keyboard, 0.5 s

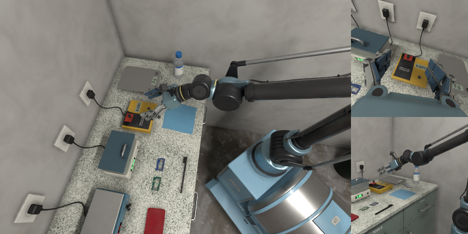R -115 670 414, -85 52 0, 4 6 100, 100. Camera 843, 1 88 47, 100 -1 0

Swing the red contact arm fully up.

> a12 f11 w5 e2
